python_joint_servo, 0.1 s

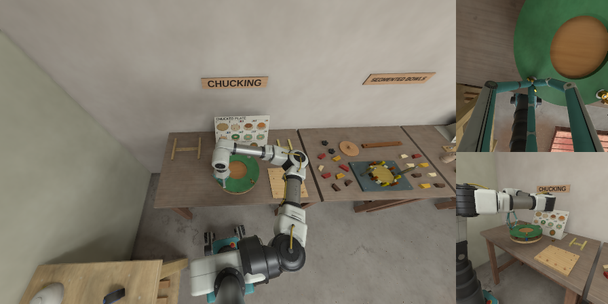R joints 87 34 -80 111 -92 98 13, 426 -43 114, 0 0 -100, -45 -89 0, 3, tips 0 -8 196, 8 5 197, -7 2 197. Torso joints 331. Base. Head -10 58. Camera 88 -19 1007, 52 -9 -85, -17 -98 0
arm.servo_j([1.527, 0.589, -1.399, 1.930, -1.609, 1.712, 0.227])
arm.gripper.move(0.003)
arm.move_thumb(0.000, -0.008, 0.196)
arm.move_index(0.008, 0.005, 0.197)
arm.move_middle(-0.007, 0.002, 0.197)
torso.move(0.331)
base.move(0.000, 0.000, 0.000)
head.move(-0.174, 1.012)

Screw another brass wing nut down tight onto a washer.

arm.servo_j([1.515, 0.586, -1.390, 1.924, -1.617, 1.718, 0.865])
arm.gripper.move(0.030)
arm.move_thumb(0.000, 0.011, 0.188)
arm.move_index(-0.022, -0.013, 0.181)
arm.move_middle(0.023, -0.013, 0.181)
head.move(-0.173, 1.012)
